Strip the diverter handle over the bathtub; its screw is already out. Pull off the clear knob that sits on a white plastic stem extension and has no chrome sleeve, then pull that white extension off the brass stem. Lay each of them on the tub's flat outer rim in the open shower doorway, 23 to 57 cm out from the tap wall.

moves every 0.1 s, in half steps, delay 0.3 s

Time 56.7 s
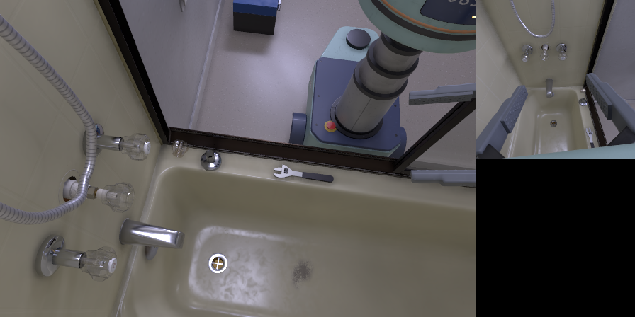C566 R543584295409539516512487598080e591478330

hold
R500504500
R500514500e500516500
R500532500e500532500
R500548502e500548500
R500560502e499558496
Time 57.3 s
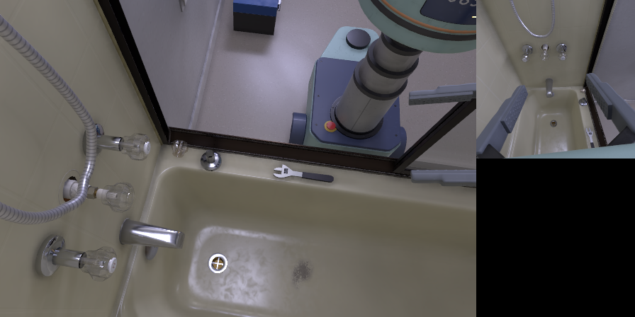C566 R543585295409539516512487598080e591478330

R500562500e499560496
R500558500e499558496
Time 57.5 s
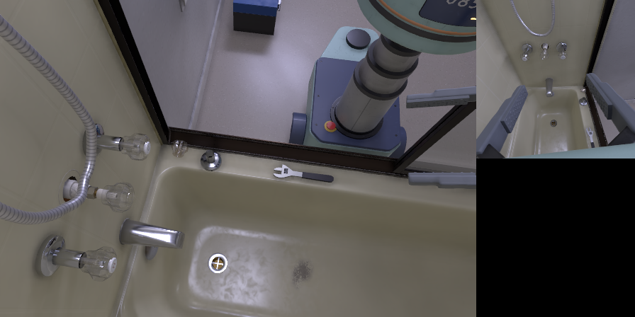C566 R543588295409539516512487598080e591483330

R500552500e500552500
R500550502e500550500
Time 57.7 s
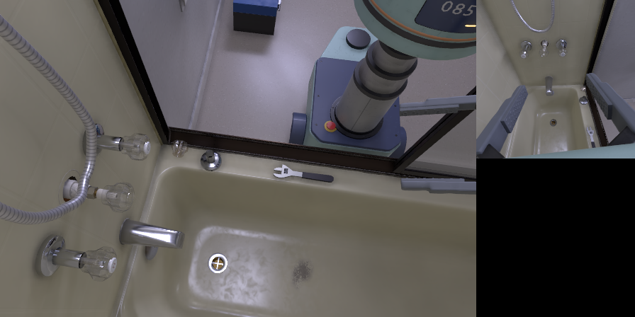C566 R543594295409539516512487598080e591488329

R500550500e500550500
R500548500e500548500
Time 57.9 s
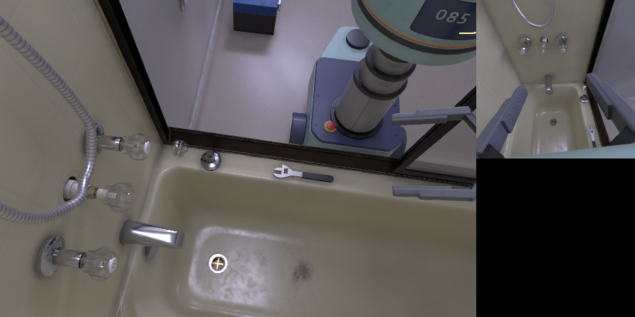C566 R543598295409539516512487598080e591491329

R500544500e500546502
R500538502e501542506
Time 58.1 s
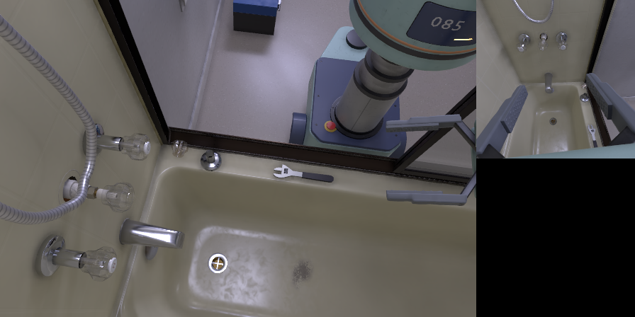C566 R543603295409539516512487598080e591497329

R500526502e501530508
hold
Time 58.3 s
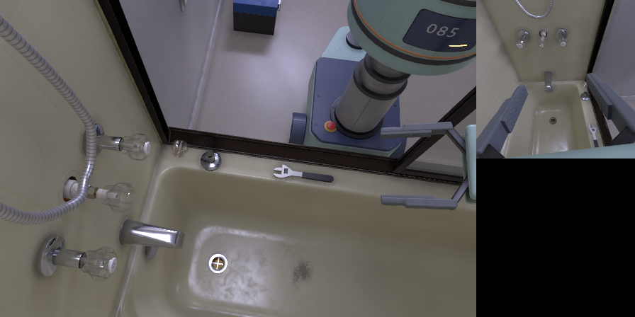C566 R543608295409539516512487598080e591502329

hold
hold
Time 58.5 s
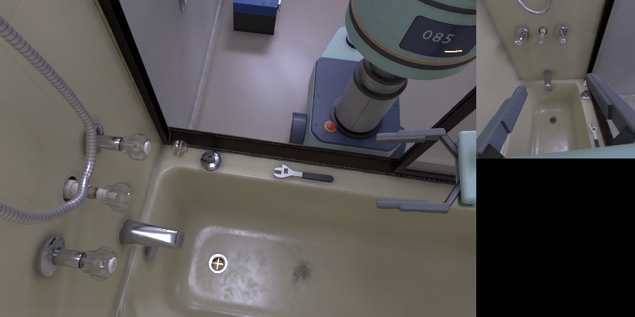C566 R543611295409539516512487598080e592505330

hold
hold
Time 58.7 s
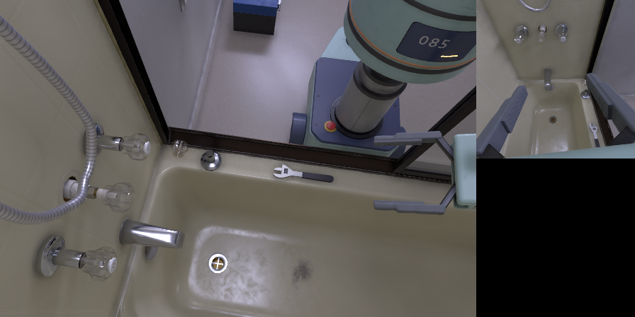C566 R543612295409539516512487598080e592505330

R500500500
R488504502501500496500
R470510505502500486500
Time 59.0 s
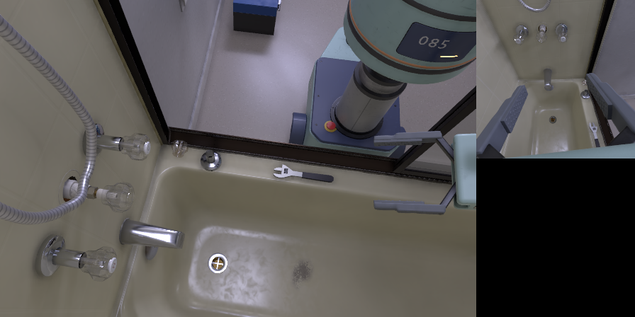C566 R543612295409539516512487598080e592505330

R443516512504500475500
R422522517504500467500
R406526520506496464500
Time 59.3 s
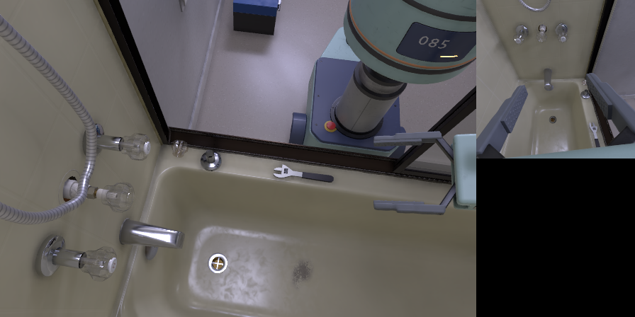C566 R542612295410540516512487598080e590505331

R392528519508492466500
R384530520514488473500e418502532
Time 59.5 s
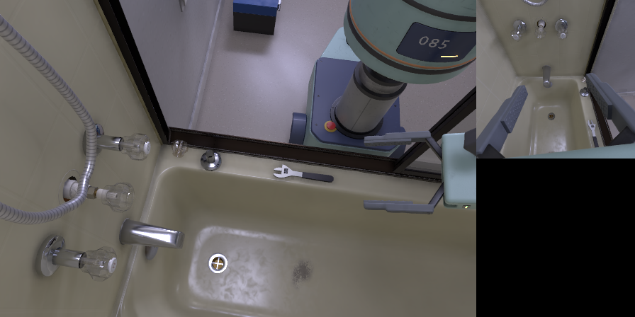C566 R538613296412545517511485598080e588504332

R377532517518486485500e424520519
R379534515522484496500e435536501
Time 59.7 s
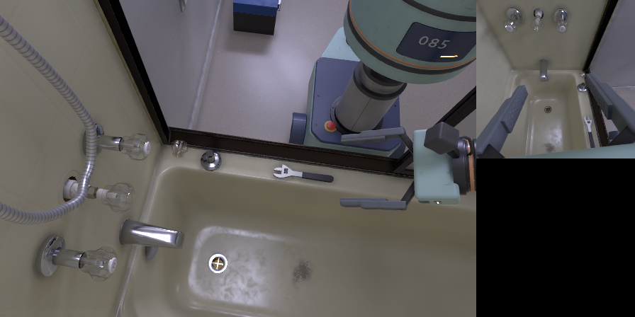C566 R531616297418554517509482598080e581502335

R382534510526480508500e453550484
R392532506529478517500e467558471
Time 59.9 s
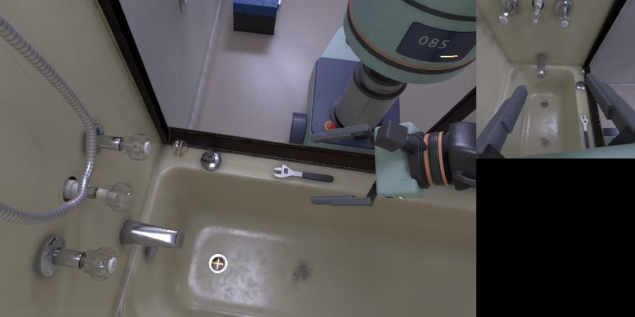C566 R518619300423562517503477597080e571503339

R407530502530476523500e479566463
R420526497531476527500e489568459
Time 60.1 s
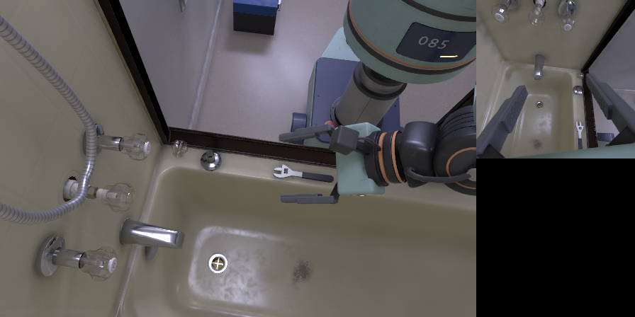C566 R510621301423562517499472596080e568504339

R432522493529478529500
R439520490527478530500
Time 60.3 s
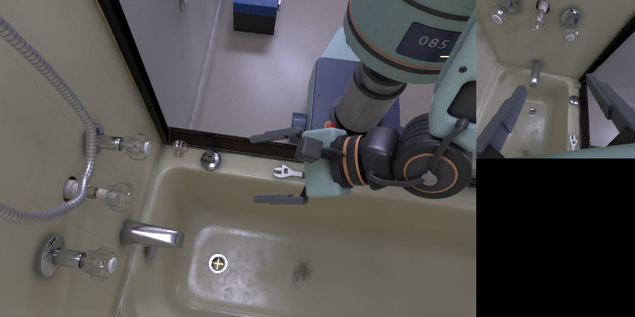C566 R497625301419555517493461592080e564512336

R447520489527478530500
R453520486527478530500
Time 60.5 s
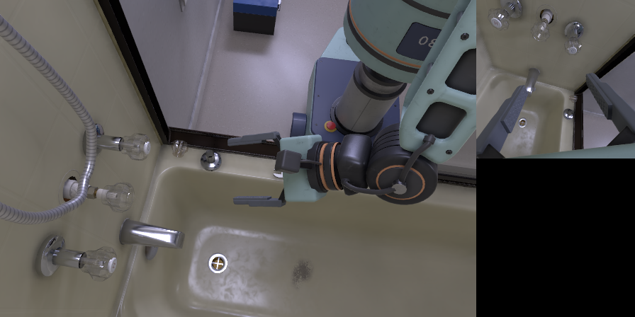C566 R490627301413547516490452587080e563518332

R455520487527478530500
R457518485525478530500
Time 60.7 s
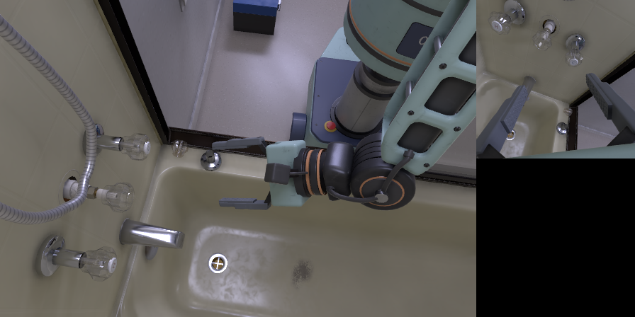C566 R485629300409538514489444582080e563524329

R457516485525478530500
R459516485525478530500
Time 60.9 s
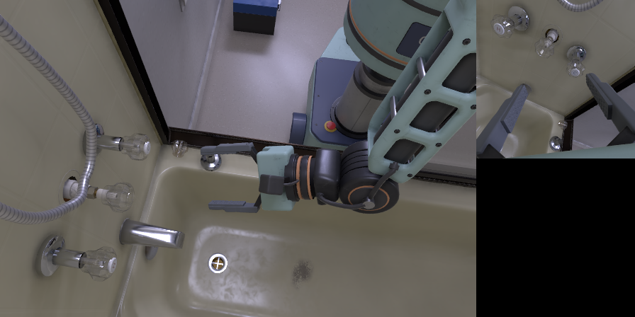C566 R482631300406531512490438578080e563527327

R461516484525476530500
R461516486525476528500e495576485
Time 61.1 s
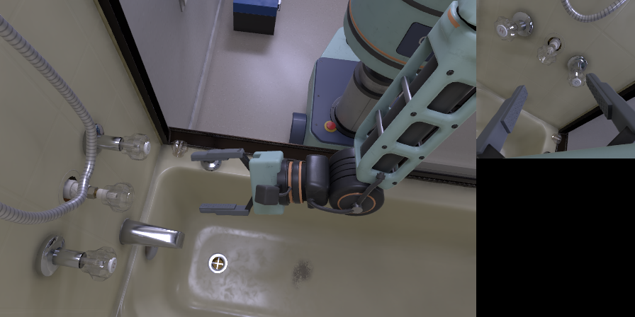C566 R478632298403522508490431572080e564534324

R463516486525476528500e494574489
R465514484525478526500e491570493
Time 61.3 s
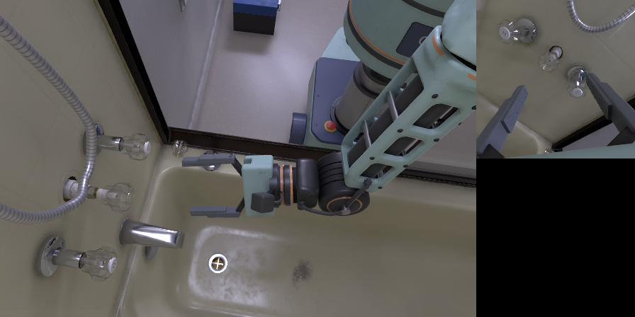C566 R474634297401513503492425566080e564541322

R465514486523478527500e493570495
R465510488520480523500
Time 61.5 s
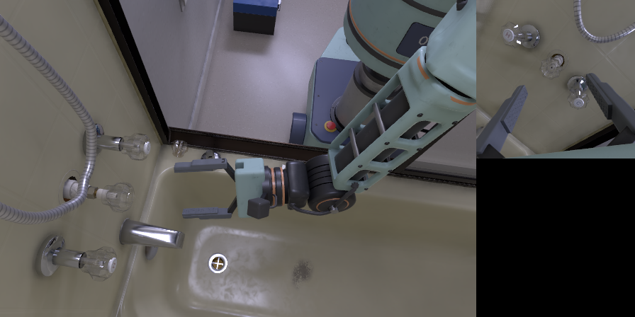C566 R470636295400502494495418557080e564550320

R466510492518482521500
R470508491517484517500
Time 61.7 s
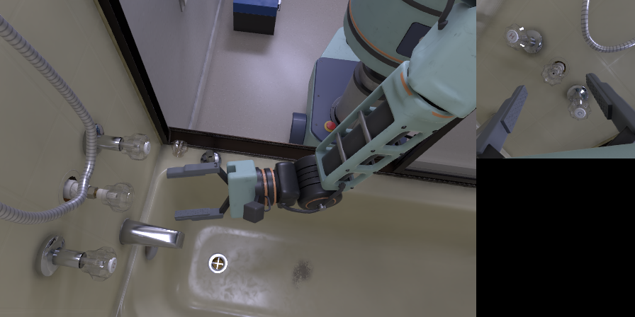C566 R467637294401495488499414551080e563557319

R472510493515486514500
R479506495512490510500
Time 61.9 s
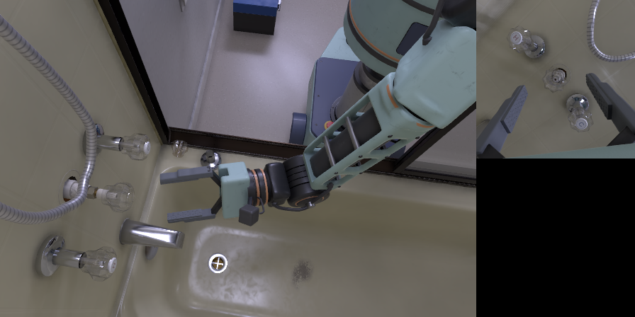C566 R463638293402489481502411545080e562562319

R487504498
hold
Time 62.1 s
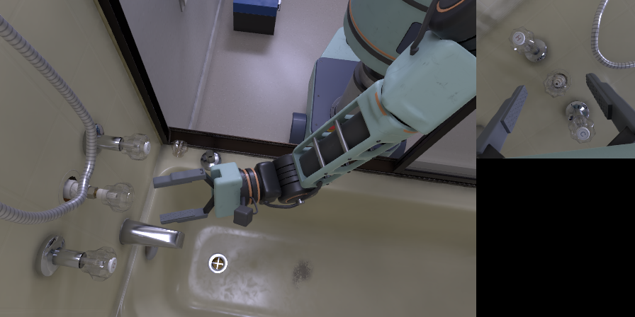C566 R461639292404484476505409541080e562566319

hold
hold
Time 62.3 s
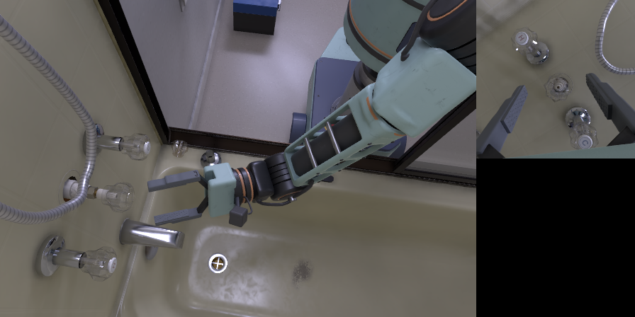C566 R459640292405483473506408538080e561568320

hold
hold
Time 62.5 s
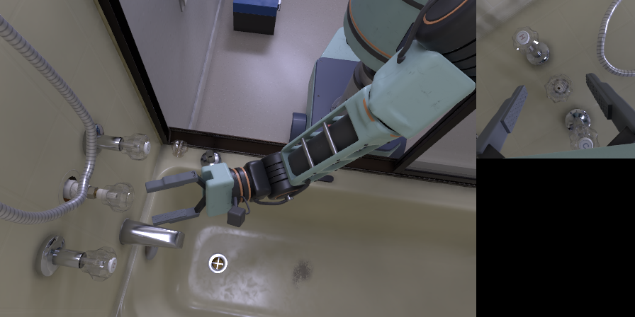C566 R459640291406482472506407537080e561568320

R478498504
R459498507498498500500
R441498512
R439500510
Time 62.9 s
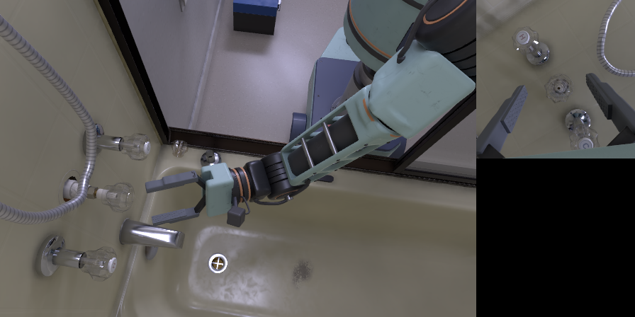C566 R459640292406482472506407537080e561568320

R445500509
R449500509e467516520
